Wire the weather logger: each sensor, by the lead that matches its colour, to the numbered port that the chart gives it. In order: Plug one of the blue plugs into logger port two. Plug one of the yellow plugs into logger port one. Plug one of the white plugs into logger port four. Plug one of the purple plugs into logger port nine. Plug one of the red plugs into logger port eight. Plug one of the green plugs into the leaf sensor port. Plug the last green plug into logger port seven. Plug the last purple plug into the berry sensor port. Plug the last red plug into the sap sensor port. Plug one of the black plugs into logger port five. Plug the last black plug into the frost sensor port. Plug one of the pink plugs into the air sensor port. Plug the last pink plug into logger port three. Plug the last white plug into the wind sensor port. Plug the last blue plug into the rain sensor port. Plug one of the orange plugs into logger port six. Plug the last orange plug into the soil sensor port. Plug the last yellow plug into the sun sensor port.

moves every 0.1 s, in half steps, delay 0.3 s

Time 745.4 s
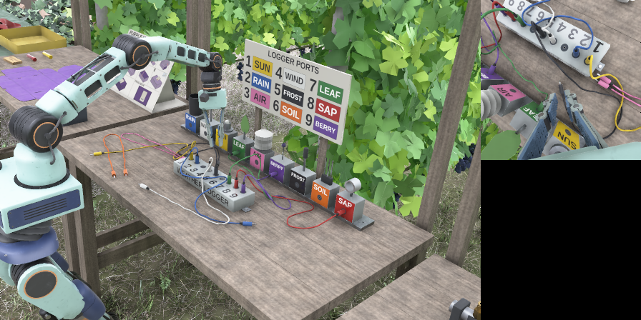C527 R489709695511597477401512502019e426617646

R504544493500504500500
R503534497
R501524498
R500512500502500501500
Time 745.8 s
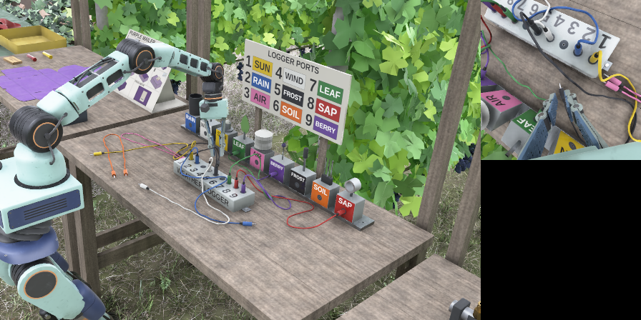C527 R490718692511596476401513507019e429621646

R497506500500500506500
R497506500501500511500
R499506502502500515500
R500502500501500514500
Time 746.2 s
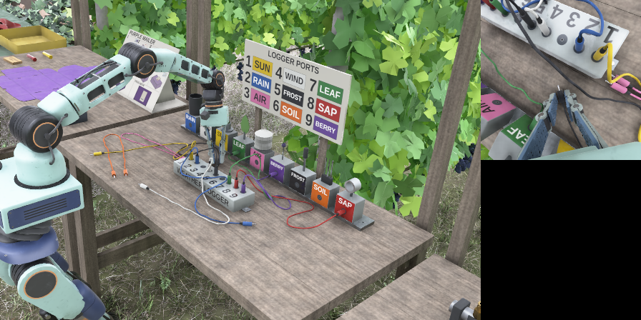C527 R490724692510597476401512508019e430624647

R498502499501500508500
hold
R500500500500500503500
R500500500502500501481
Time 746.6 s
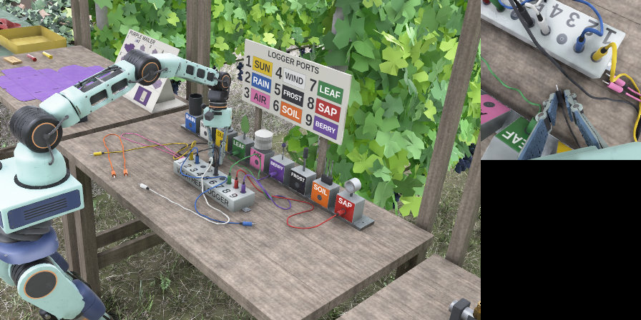C527 R490725692501597477400502508019e433629646

R500500500500500500500
hold
hold
hold
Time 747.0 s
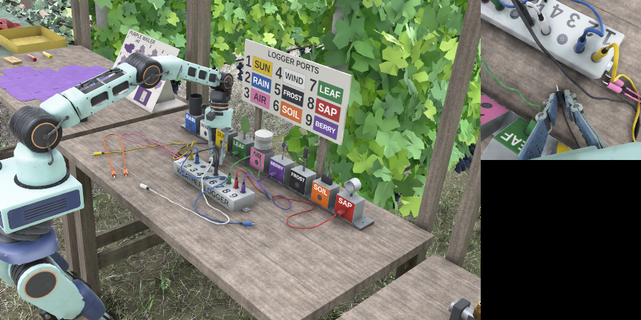C527 R490725692499597478400500508018e434630646

hold
hold
hold
R500492500500498500500
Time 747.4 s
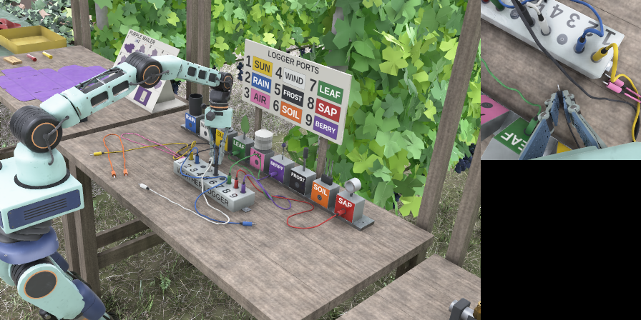C527 R490725692499597477400501508011e434630646

R500480500500496500500
R501456496502486501500
R506434490500474503500
R513408479500460503500
R519394469500446503500
